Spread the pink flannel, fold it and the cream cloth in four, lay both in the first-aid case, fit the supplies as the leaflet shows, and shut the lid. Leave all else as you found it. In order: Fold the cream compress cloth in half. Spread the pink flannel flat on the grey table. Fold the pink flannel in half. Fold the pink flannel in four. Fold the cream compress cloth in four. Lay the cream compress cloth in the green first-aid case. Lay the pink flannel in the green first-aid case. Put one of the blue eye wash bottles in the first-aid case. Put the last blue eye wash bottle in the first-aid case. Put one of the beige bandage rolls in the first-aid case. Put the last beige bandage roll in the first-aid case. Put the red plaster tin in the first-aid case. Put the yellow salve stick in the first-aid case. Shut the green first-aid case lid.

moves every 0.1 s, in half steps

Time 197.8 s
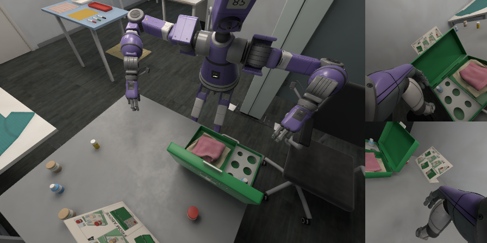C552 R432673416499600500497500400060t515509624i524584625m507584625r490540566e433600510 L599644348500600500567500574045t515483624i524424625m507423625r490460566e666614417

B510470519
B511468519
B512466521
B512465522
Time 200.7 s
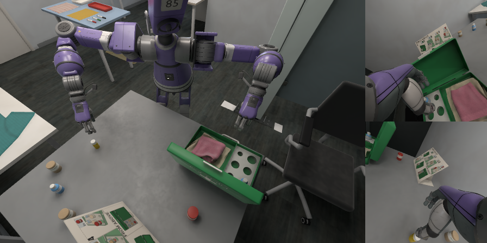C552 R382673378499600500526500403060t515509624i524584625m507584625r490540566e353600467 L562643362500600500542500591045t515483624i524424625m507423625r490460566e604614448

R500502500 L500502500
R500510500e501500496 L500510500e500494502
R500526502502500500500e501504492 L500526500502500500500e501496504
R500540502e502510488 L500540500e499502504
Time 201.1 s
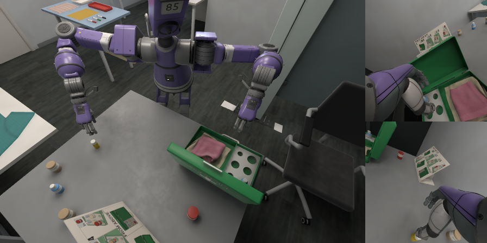C552 R382676378500600501526501403060t515509624i524584625m507584625r490540566e354600466 L562646362500600501542499591045t515483624i524424625m507423625r490460566e604613449

R500548500e502514486 L500548500e499510508
R502548500e502518486 L500548500e497512506
R500540500e503518490 L500540500e497512506
R500534500e503518494 L500536500e497516504
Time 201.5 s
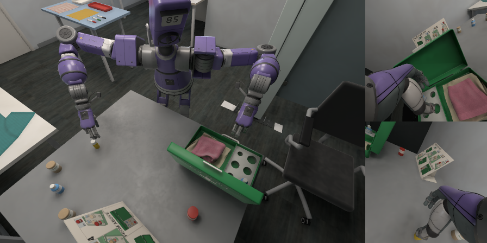C552 R382686378499600501526501404060t515509624i524584625m507584625r490540566e354604464 L561656362500600501542499591045t515483624i524424625m507423625r490460566e604615450

R500534500e505518493 L500534500e497518504
R500540500e505520491 L500538500e497518504
R500542500e505522489 L500540500e497518504
R500542498e505522489 L500542500e495514505
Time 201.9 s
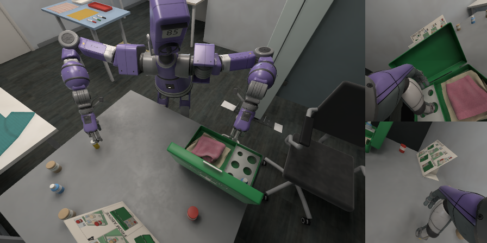C552 R382694378499600501526501403060t515509624i524584625m507584625r490540566e355608462 L561665362500600501542499591045t515483624i524424625m507423625r490460566e603619451

R500542498e504522487 L500542500e495510505
R500538500e505518489 L500538500e493508505
R500530500498500500500e509510491 L500530500498500500500e491506505
R500516500e509498491 L500516500e491496505
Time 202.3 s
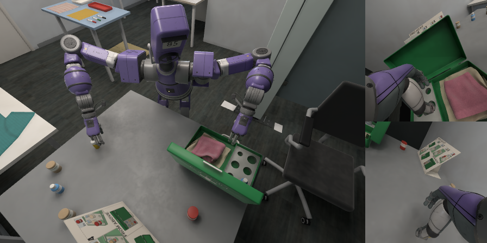C552 R382702378500600500526500403060t515509624i524584625m507584625r490540566e356612459 L561673362500600501542500591045t515483624i524424625m507423625r490460566e601621452

R500504500e505492493 Le494490503
hold
hold
hold
hold
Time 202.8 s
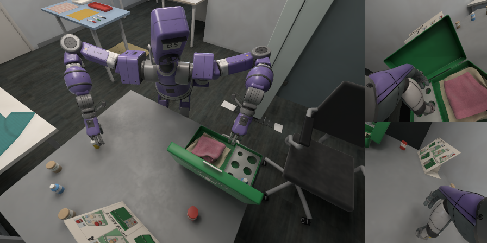C552 R382703378499600500526500403060t515509624i524584625m507584625r490540566e357611458 L561673362500600500542500591045t515483624i524424625m507423625r490460566e601620452

R487498479500506500500
R472496455500514500500 L500500500
R459496435500520500500
R452496419500526500500
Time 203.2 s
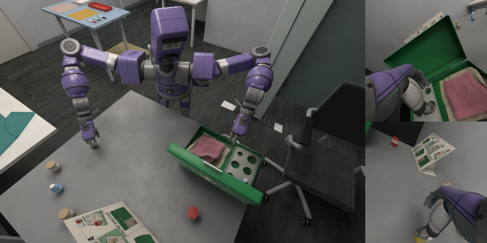C552 R377702369500600500518500402060t515509624i524584625m506584625r490540566e355617455 L561673362500600500542500591045t515483624i524424625m507423625r490460566e601620452

R446494410500528500500
R444492406498528500500
R442494407498530502500
R442494407498530502500e512652436
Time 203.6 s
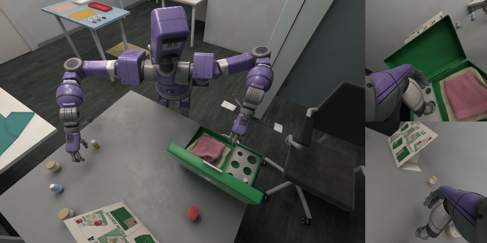C552 R365701350500600500497500400060t515509624i524584625m506584625r490540566e351643447 L561673362500600500542500591045t515483624i524424625m507423625r490460566e601620452

R442494407498530500500e526620418
R444492406500530502500
R446494404500530502500
R446492406498528502500
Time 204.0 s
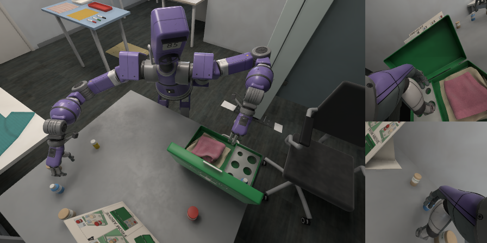C552 R353699331501600501475501403060t515509624i524584625m506584625r490540566e358663428 L561673362500600500542500591045t515483624i524424625m507423625r490460566e601620452

R446492408498528502500
R449492414499528504500
R459494429499522504500
R471494449499516504500
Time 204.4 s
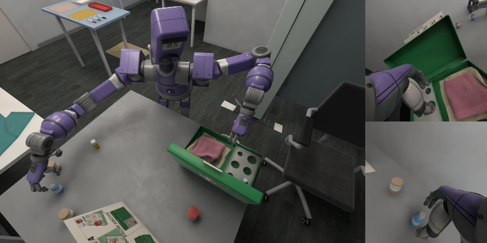C552 R343698313502600501457501410060t515509624i524584625m506584625r490540566e368663406 L562673362500600500542500591045t515483624i524424625m507423625r490460566e601620452

R483494474
hold
hold
hold
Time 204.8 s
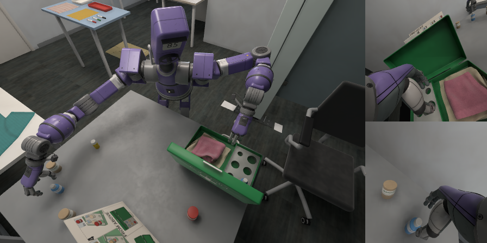C552 R341698310500600500454500411060t515509624i524584625m506584625r490540566e371662402 L561673362500600500542500591045t515483624i524424625m507423625r490460566e601620452

hold
hold
hold
R502522504t500506500i500495500m500495500
R503542508
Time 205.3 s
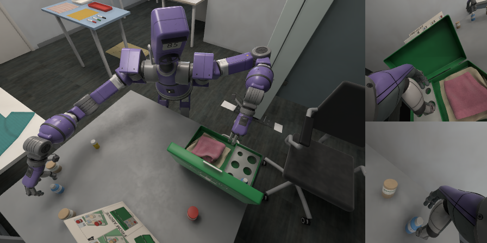C552 R341701310500600500454500411055t515512624i524582625m506582625r490540566e371662403 L562673362500600500542500591045t515483624i524424625m507423625r490460566e601620452

R503554508i500495500m500495500
R502552504t500504500i500495500m500495500
R502548502t500504500i500495500m500495500
R500542500t500504500i500495500m500495500
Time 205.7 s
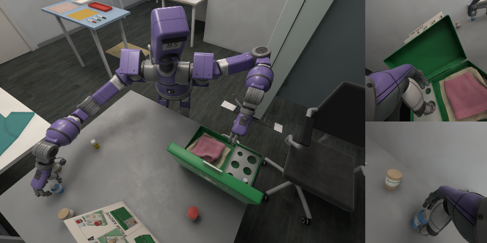C552 R341711311500600500454500411044t515517624i524575625m506576625r490540566e371667405 L561673362500600500542500591045t515483624i524424625m507423625r490460566e601620452

R500526500t500504500i500495500m500495500
Rt500504500i500496500m500495500
Rt500504500i500496500m500495500
Rt500504500i500496500m500495500
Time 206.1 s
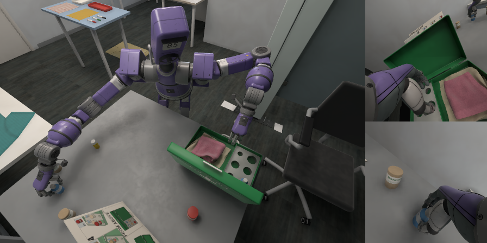C552 R341713311500600500454500411034t515521624i524570625m506570625r490540566e372668405 L562673362500600500542500591045t515483624i524424625m507423625r490460566e601620452

Rt500504500i500496500m500495500
Rt500505500i500496500m500495500
Rt499500500i500496500m500501500
Rt500505499i499499500m500498499
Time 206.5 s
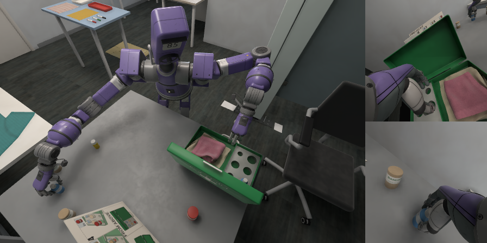C552 R341713311500600500454500411031t515522625i524567626m506568626r490540566e372668405 L562673362500600500542500591045t515483624i524424625m507423625r490460566e601620452

Rt501513497i499496499m500495498r500500498
Rt502519495i499494498m499492497r500500497
R500496500t501514497i499494498m500493498
R500478500i499493498m500492497r500500497
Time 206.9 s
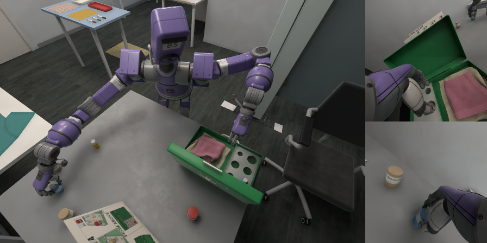C552 R341713311500600500454500411028t515524624i524568625m506568625r490540564e372668405 L561673362500600500542500591045t515483624i524424625m507423625r490460566e601620452

R504456503r500500497
R522446515500498500500t501513497
R542448533500494500500t501515497m499492498r500500497e467492542
R561456549500492500500t501517496i499492498r500501497
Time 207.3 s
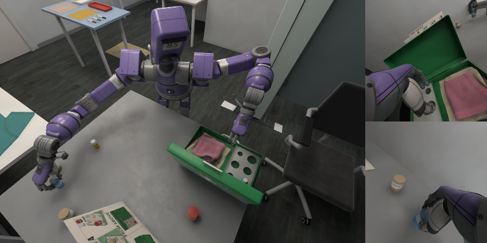C552 R347702316499600500456499410028t515524624i524567625m506568625r490540560e368666410 L561673362500600500542500591045t515483624i524424625m507423625r490460566e601620452

R572462557502490498500t501518495i499491498m499490497
R576466559502490498500t501519495r500501498
R578464561502488498500r500501498
R578466563502488498500
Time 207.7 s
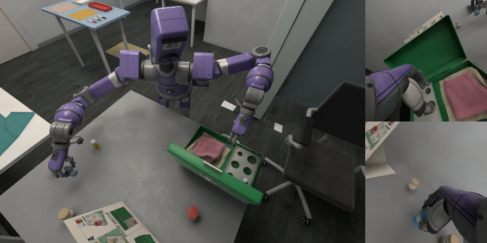C552 R364694328500600500463500407028t515524624i524567625m506567625r490542557e361665422 L561673362500600500542500591045t515483624i524424625m507423625r490460566e601620452

R576466561500490498500
R578466561502490498500r500501499
R576466559502490500500
R578466561502488500500
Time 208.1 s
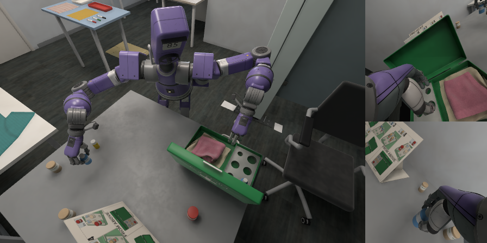C552 R378688340499600500469499405028t515524624i524567625m506567625r490543556e357662430 L561673362500600500542500591045t515483624i524424625m507423625r490460566e601620452

R578464561502488498500
R576466559502490498500e491480509
R571468553502490498500
R554474544502492498500
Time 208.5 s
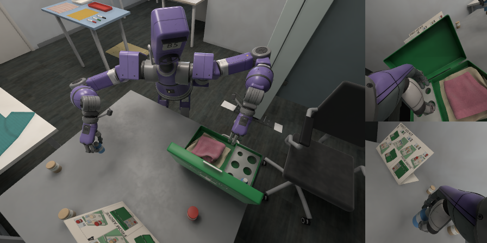C552 R396680353500600500477500403028t515524624i524567625m506567625r490543556e356658432 L562673362500600500542500591045t515483624i524424625m507423625r490460566e601620452

R540482531500494498500
R520492516
hold
R502498500502500500500
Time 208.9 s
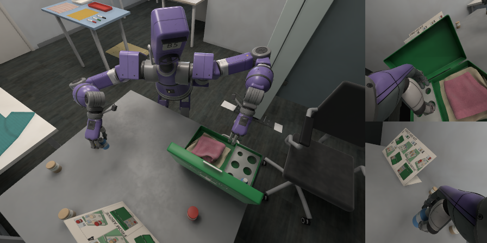C552 R399678356500600500479500402028t515524624i524567625m506567625r490543556e355657432 L561673362500600500542500591045t515483624i524424625m507423625r490460566e601620452

hold
hold
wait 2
B499501501
B498504503
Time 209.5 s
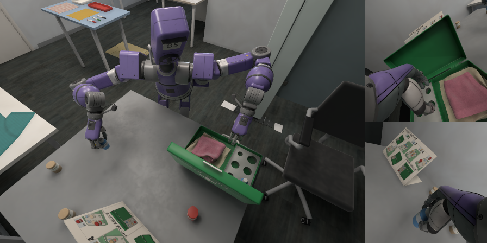C552 R400678356500600500479500402028t515524624i524567625m506567625r490543556e356658431 L562673362500600500542500591045t515483624i524424625m507423625r490460566e601620452

B496509506
B493515510
B491519513
B489523516
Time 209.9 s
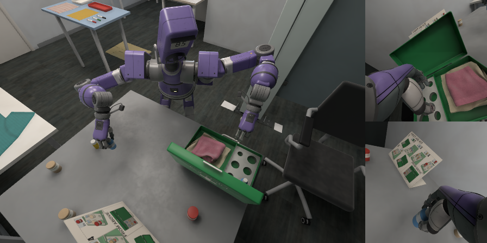C552 R410678356500600500482500402028t515524624i524567625m506567625r490543556e363658430 L572673368500600500539500592045t515483624i524424625m507423625r490460566e607620458

B487526519
B485530522
B484533523
B483535524
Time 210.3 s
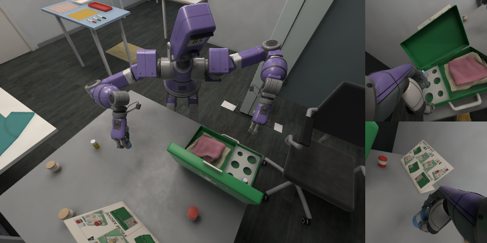C552 R431678357500600500489500401028t515524624i524567625m506567625r490543556e378658428 L592673379500600500533500594045t515483624i524424625m507423625r490460566e620620471

B481537526
B481536526
B481537527
B482537527
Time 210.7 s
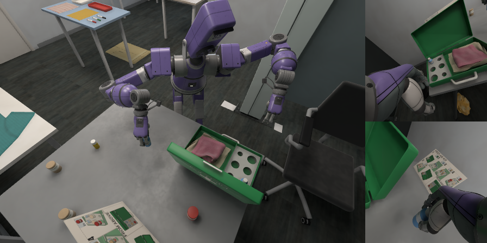C552 R453678360500600500496500400028t515524624i524567625m506567625r490543556e398658427 L612673394500600500526500596045t515483624i524424625m507423625r490460566e636620489

B482536525
B483534524
B485531522
B486529521
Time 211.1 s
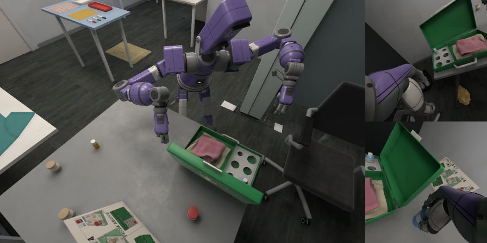C552 R476678365500600500503500400028t515524624i524567625m506567625r490543556e416658427 L632673410500600500519500598045t515483624i524424625m507423625r490460566e649620506

B487525518
B489521515
B492517512
B494512509
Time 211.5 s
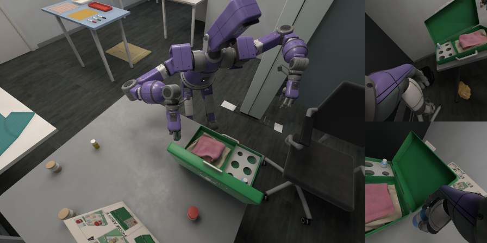C552 R492678369500600500508500400028t515524624i524567625m506567625r490543556e428658428 L645673422500600500514500599045t515483624i524424625m507423625r490460566e657620518

B497507505
B499503502
Rt500518495i499490497
hold
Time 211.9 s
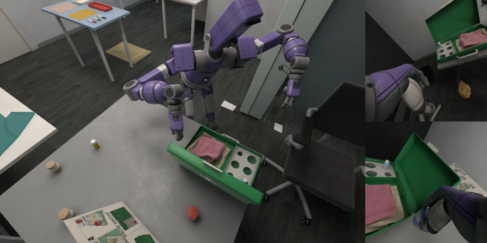C552 R494678370500600500509500400028t515524624i524567625m506567625r490543556e430658429 L647673423500600500514500599045t515483624i524424625m507423625r490460566e658620521

hold
hold
R521504487500498500500
R543510474500496500500
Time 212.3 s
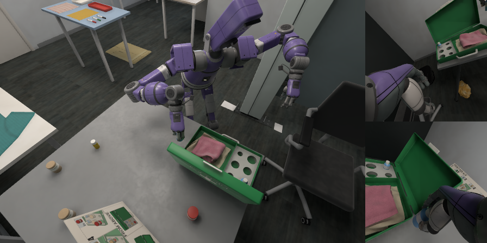C552 R497679368500600500510500400027t514524624i524567625m506567625r490543556e431659427 L647673423500600500514500599045t515483624i524424625m507423625r490460566e658620521

R567516459500494500500
R582518449500492500500
R590518446500490500500
R592520446498490500500
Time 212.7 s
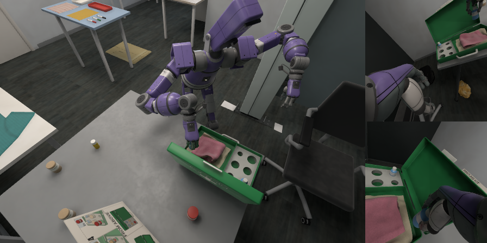C552 R514683357500600501516501401027t514524624i524567625m506567625r490543556e448668413 L647673423500600500514500599045t515483624i524424625m507423625r490460566e658620521

R592520446498490500500
R594522444498490500500
R592520444498490498500
R592520444500490498500
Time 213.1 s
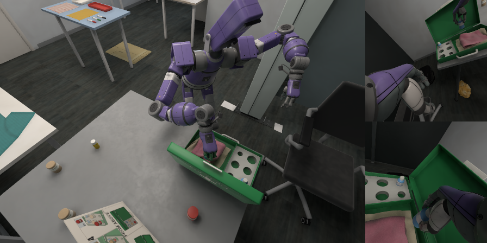C552 R534687345500600501523501403027t514524624i524567625m506567625r490543556e466671402 L647673423500600500514500599045t515483624i524424625m507423625r490460566e658620521

R592520446500490498500t502518495
R592520446498492498500
R590522444498492498500
R582520449498492500500e576480480
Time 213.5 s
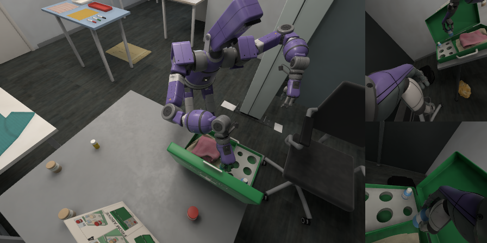C552 R551691335500600501529501404027t514524624i524566625m506567625r490543556e485670396 L647673423500600500514500599045t515483624i524424625m507423625r490460566e658620521

R569516457498492500500
R547510470498494498500
R522506483
R505502493
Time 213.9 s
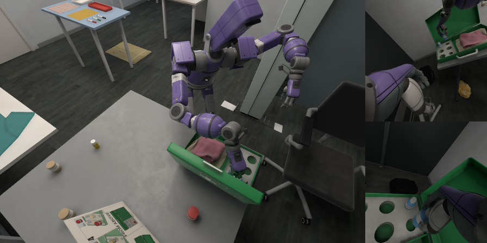C552 R562694328500600500533501406027t514524624i524566625m506567625r490543556e496667394 L647673423500600500514500599045t515483624i524424625m507423625r490460566e658620521

hold
hold
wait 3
R502522500t503519495
R502546500
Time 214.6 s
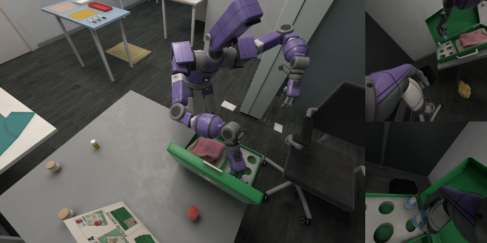C552 R562695328500600500533500406027t515524624i524566625m506567625r490543556e496668394 L647673423500600500514500599045t515483624i524424625m507423625r490460566e658620521

R502554500
R502544500
R502542502t501513497i498493498m501493497r500501500
R500540502
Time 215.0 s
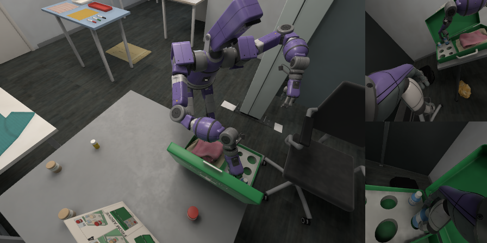C552 R563706328500600500533500406028t516524624i524567625m506567625r490543556e496672396 L647673423500600500514500599045t515483624i524424625m507423625r490460566e658620521

R500536500
R500530500m500494498
R502518500
hold
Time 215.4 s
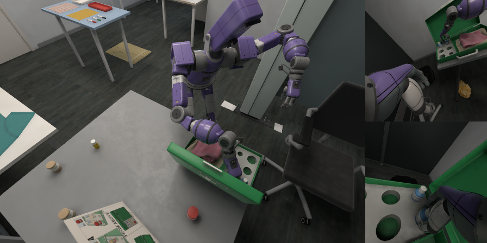C552 R563712328500600500533500406028t516524624i523567625m507567625r490544556e496675398 L647673423500600500514500599045t515483624i524424625m507423625r490460566e658620521

hold
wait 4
Rt500507499i500497499m500497499
Rt500499500i500499500m500499500
Ri500501500m500501500
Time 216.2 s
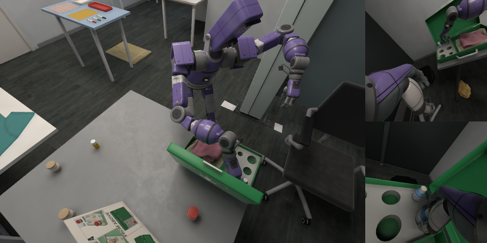C552 R563712328500600500533500406030t515523624i523567625m507567625r490544556e496675398 L647673423500600500514500599045t515483624i524424625m507423625r490460566e658620521

Rt500499500i500502500m500502500
Rt500499500i500503500m500503500
Rt500498500i500503500m500503500
Rt500494500i500507500m500508500r500498504
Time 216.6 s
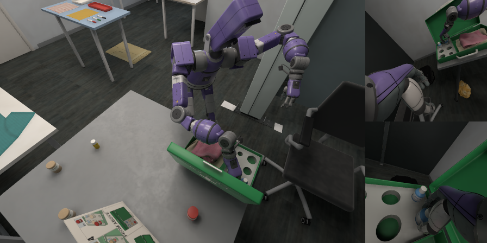C552 R563712328500600500533500406034t515521625i523569625m507570625r490544556e496675398 L647673423500600500514500599045t515483624i524424625m507423625r490460566e658620521

Rt500495500r500497506
Rt500497500i500505500r500497507
Rr500499505
Rr500500504
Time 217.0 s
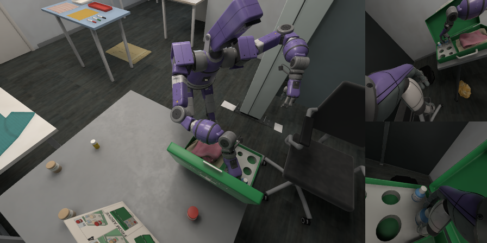C552 R563712328500600500533500406045t515516625i523576625m507577625r490540563e496675398 L647673423500600500514500599045t515483624i524424625m507423625r490460566e658620521

Rm499500500
Rt500501500r500500502
hold
R500490500
R500474500
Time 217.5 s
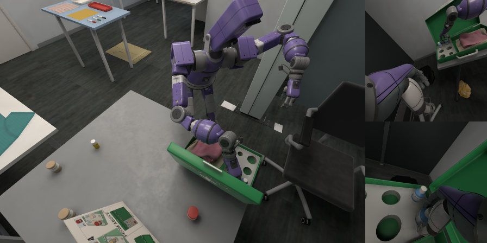C552 R563712328500600500533500406045t515517625i523576625m506577625r490540566e496675398 L647673423500600500514500599045t515483624i524424625m507423625r490460566e658620521

R500456500
R500444500
R500442500
R498454500e497474488
